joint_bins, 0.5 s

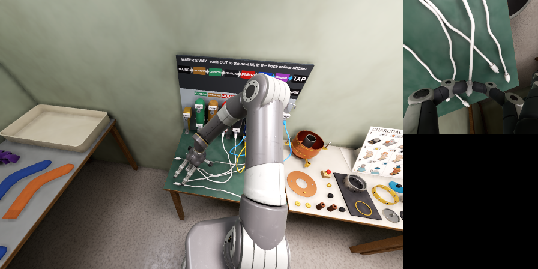R joints 18 51 31 116 -47 22 -97, 535 124 843, 5 20 -98, -68 72 11, 8, tips 0 -19 157, 30 126 156, 0 12 160, -30 126 156. Torso joints 844. Base. Head -8 48. Camera 18 146 1712, 66 -9 -74, -14 -99 0

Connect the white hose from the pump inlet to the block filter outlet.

172 103 148 124 154 159 121 0 128 128 128 128 128 128 128 128 128 128 128 128 128 128 128 128 128 128
